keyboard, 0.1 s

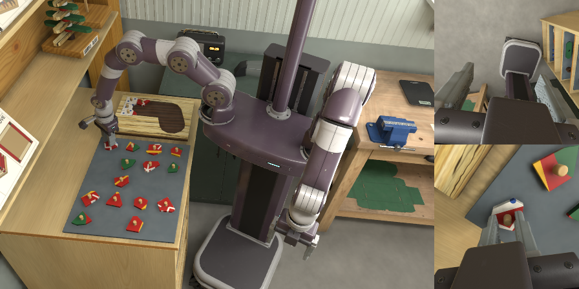R -361 1088 1041, -1 100 0, 74 0 -67, 25. L 263 892 490, 0 100 0, -89 0 45, 94. Base. Camera 1127, 5 72 69, 100 -7 0

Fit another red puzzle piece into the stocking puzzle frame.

R> f1
